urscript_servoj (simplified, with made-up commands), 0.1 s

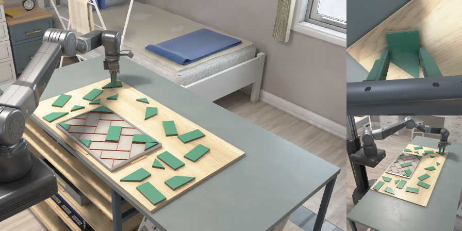R joints -32 80 18 0 82 60, 745 348 30, -1 0 -100, -48 -88 0, 49. Torso joints 457. Base. Camera -312 -1179 970, 59 62 -52, 73 -68 3
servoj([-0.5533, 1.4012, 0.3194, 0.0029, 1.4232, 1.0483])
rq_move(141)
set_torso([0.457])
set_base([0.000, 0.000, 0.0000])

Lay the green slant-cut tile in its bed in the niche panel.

servoj([-0.5532, 1.3772, 0.3236, 0.0025, 1.4425, 1.0482])
rq_move(151)
set_base([0.000, 0.000, -0.0001])
